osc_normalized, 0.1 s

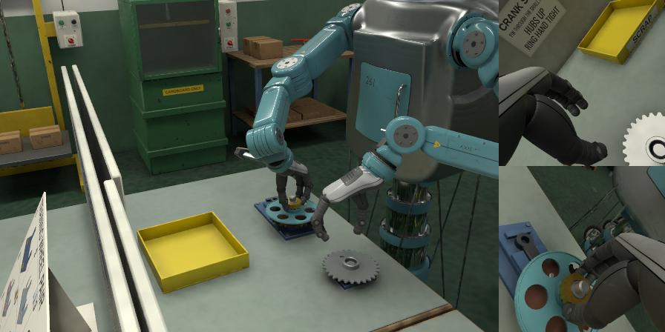R 394 23 76, 0 1 -100, -94 -35 0, 35, tips 13 22 124, 21 73 125, 4 72 124. L 424 284 143, 0 0 -100, -97 26 0, 52, tips 15 -13 124, 21 -80 126, 4 -81 125. Base. Camera 880 950 624, -34 -85 -39, -92 39 -3

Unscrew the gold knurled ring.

[0.000, 0.003, 0.000, -0.001, 0.001, 0.123, 0.54, -0.004, -0.040, 0.006, 0.000, 0.029, 0.006, -0.003, 0.014, 0.003, 0.000, 0.000, 0.000, 0.000, 0.000, 0.000, -0.10, 0.000, 0.000, 0.000, 0.000, 0.000, 0.000, 0.000, 0.000, 0.000, 0.000, 0.000, 0.000]
